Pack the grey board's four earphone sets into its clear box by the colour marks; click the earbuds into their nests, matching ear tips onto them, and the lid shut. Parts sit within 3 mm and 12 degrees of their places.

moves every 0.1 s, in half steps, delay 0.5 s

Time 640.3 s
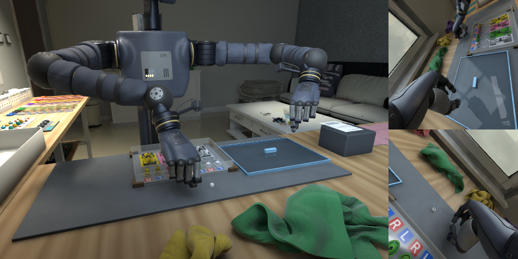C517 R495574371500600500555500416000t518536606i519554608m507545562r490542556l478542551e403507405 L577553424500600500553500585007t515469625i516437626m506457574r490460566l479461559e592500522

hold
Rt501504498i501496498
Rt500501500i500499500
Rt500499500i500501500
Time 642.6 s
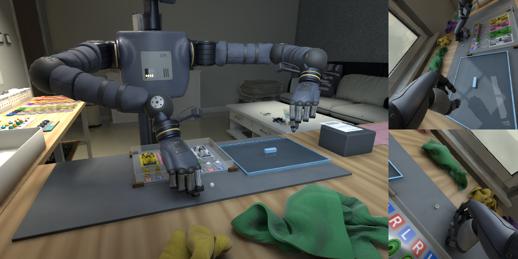C517 R495578371500600500555500416011t518528607i517566607m506543574r490540566l479540559e403510406 L577553424499600500553500585008t515469625i515436626m506457574r490460566l479461559e592500522

hold
hold
hold
R500482500 L477504484500492500500t500490501i500506501
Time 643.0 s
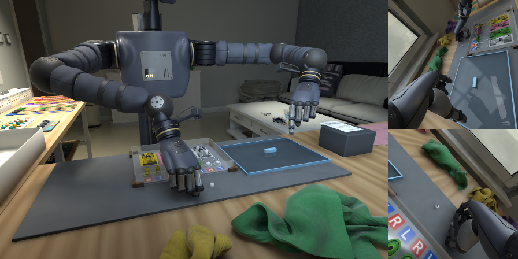C517 R495578371500600500555500416011t518528607i517566608m506543574r490540566l479539560e403510406 L577553424499600500553500585064t515507625i514398625m506457574r490460566l479461559e592500522

R500464500e494474497 L449508464500480500500t500484501i500512501
R499444499e496464496 L417514443500470500500t500485498i500512500
R494434500e490460496 L398516428500462500500t500489493
R476428505 L386518420500458500500t501488485i500508488
R448432509 L383518420499458499500t501490485i501511482
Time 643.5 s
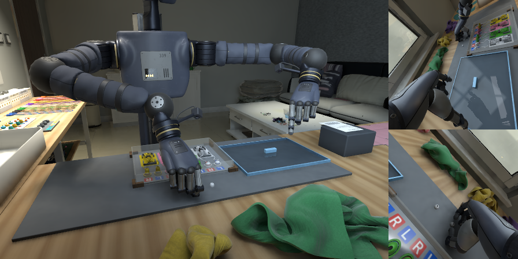C517 R495578371500600500555500416011t518528607i517566608m506543574r490540566l479539560e403510406 L577553424499600500553500585070t515512623i515396624m506457574r490460566l479461559e592500522

R413442515 L383516420499458499500t501489489i501510484
R388452522 L383518420499456499500t501488495i501510492e448508373
R376458525 L385518418500456500500t501493498i501511498e431510368
R375458526 L386518420499456499500i501511500e414514369
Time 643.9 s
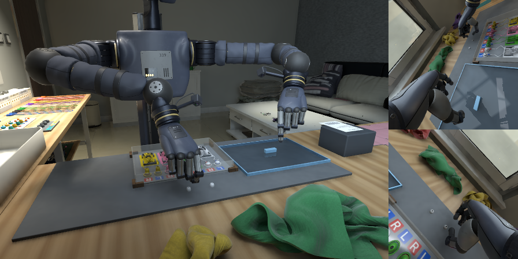C517 R494567371500600500555500416011t518528607i517566608m506543574r490540566l479539560e402503405 L561556413499600501534500594046t515494622i515410625m506457574r490460566l479461559e591500511

R378460526 L392520422499458499500t501495500i501505500
R383462523e392480558 L402524432499462499500t499500500
R407468518e417486552 L435532456500476500500t500493498i502509496m500500498r500500498l500500499
R438478514e446496538 L469540480500488500500t500499500i500501500m500499500r500501500l500500501
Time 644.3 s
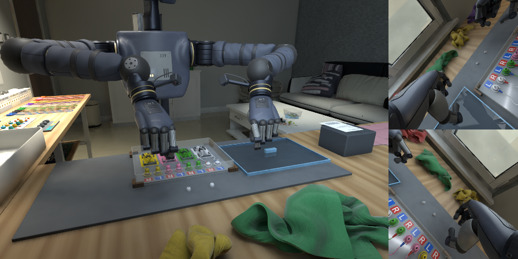C517 R478554374500600499555499416011t518528607i517566608m506543574r490540566l479539560e384497407 L537560396499600501504499600025t517480607i516424608m506457574r490460566l479461559e583502486

R471490508e473496521 L495530493t500498500m500500501r500500501
Re490496507 Lt500494499i500504499m500500499r500500499l501500499
Lt500500501i499499501m500500501r500499500l501500500
hold
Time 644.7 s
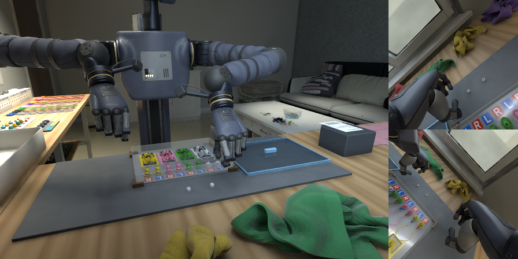C517 R452546379500600499555499416011t518528607i517566608m506543574r490540566l479539560e359493417 L514564379499600500474500597014t517474606i518433608m506457574r490460566l479461559e564505461

Lt500503501m500500501r500500501l500500501
hold
hold
L503522500
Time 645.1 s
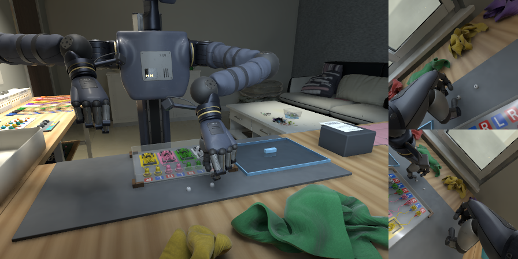C517 R444543381500600500555500417011t518528607i517566608m506543574r490540566l479539560e351492423 L510570376499600500469499595009t517471606i518436607m506457574r490460566l479461560e559509457

L506540500
R500500500 L506544500
L503532500
L500518500
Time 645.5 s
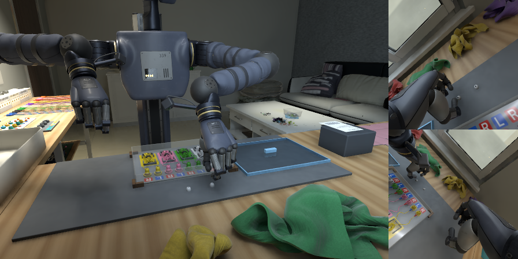C517 R443543381500600500555500417011t518528607i517566608m506543574r490540566l479539560e351492423 L510569376499600500469500595011t517471606i517435608m506457574r490460566l479461560e559509458

hold
hold
hold
Lt500495500i500505500
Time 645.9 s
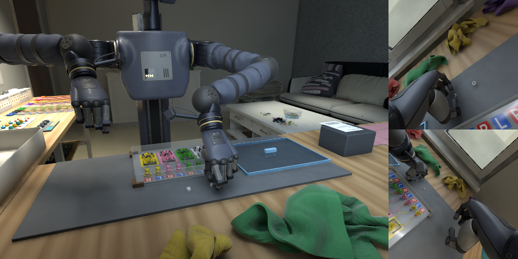C517 R443543381500600500555500416011t518528607i517566608m506543574r490540566l479539560e351492423 L511577376499600500469499595011t517471606i517435608m506457574r490460566l479461560e558512458

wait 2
Li500505500
Lt500499500
Lt500498500i500505500
Lt500497500i500505500
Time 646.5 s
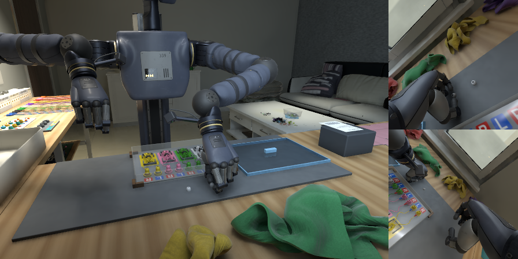C517 R443543381500600500555500417011t518528607i517566608m506543574r490540566l479539560e351492423 L511578376499600500469500595010t517471606i518435607m506457574r490460566l479461560e558513458

Li501505500
Lt500501500i500501500
Lt501498498i501503498m500500499r500500499l500500499
Lt501494496i501506496m500500497r500500497l500500497
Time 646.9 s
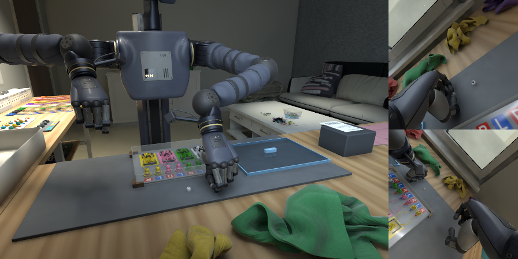C517 R443543381500600500555500416011t518528607i517566608m506543574r490540566l479539560e351492423 L511578376499600500469500595003t517466607i518440608m506457574r490460566l479461560e558513458

Lt501492495i501508495l501500497
Lm500500497r500500497
Lt501492496i502509496m500500497r500500497l501499497
Lm500500497
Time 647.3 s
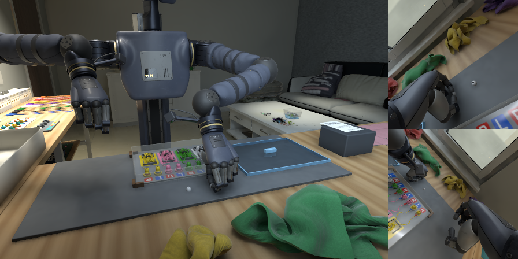C517 R443543381500600500555500416011t518528607i517566608m506543574r490540566l479539560e351492423 L511578376499600500469500595000t517465607i519443608m506457574r490460566l479461560e558513458

Lm500500497r500500497l500500498
Lt501492496m500500497r500500497l500500498
L499496501t501493497i501507497m500500497l500500498
L499486501t501494497i500506497m500500497r500499497l500499498
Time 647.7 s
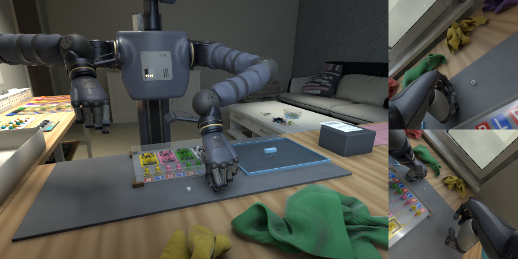C517 R443543381500600500555500416011t518528607i517566608m506543574r490540566l479539560e351492423 L511578376499600500469500595000t518464605i519443607m506457571r490460563l479461557e558513458

L500466500t501495498i500505497l500499498
L501446499t501496498i500504497m500499498e504464496
L499442516505486491500r499499499l500499499e494460489
L495454541512464478500t500496498i500504498m500499499e474464476
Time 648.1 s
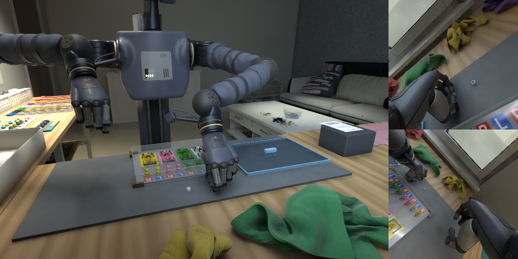C517 R443543381500600500555500417011t518528607i517566608m506543574r490540566l479539560e351492423 L511578376499600500469500595000t518464606i520444607m506457567r491460560l479460554e558513458

L490474561519448471500t500497498r499498499
L489490574524436465500
L492500577530432465500i501503498r500499500e420494457
L492506577533434468500e419486461
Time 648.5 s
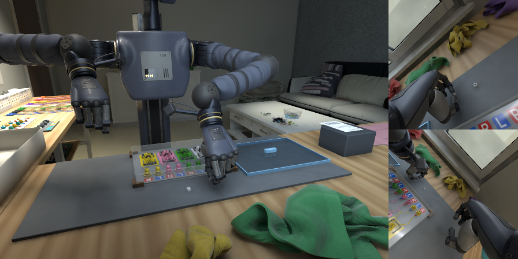C517 R443543381500600500555500417011t518528607i517566608m506543574r490540566l479539560e351492423 L510572376499600500469500595000t518464606i519445608m506456564r491459557l479459552e559510458

L495512561529448475500m500500501e431484469
L496526537519468485500t500496499l500500501e454492482
L501528517510484493500r500500501e470496488
Le486500495
